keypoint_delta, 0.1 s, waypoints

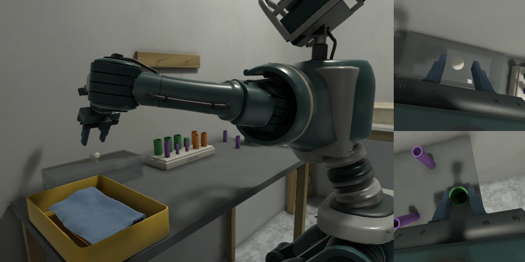R 261 287 1371, -40 83 39, 68 -2 74, 33. L -336 187 831, -42 82 39, 68 0 73, 50. Base. Camera 345, 0 20 98, 100 2 0

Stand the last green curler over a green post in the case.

R501484500501498504495499496 L499500499502500501502501502 B500500500
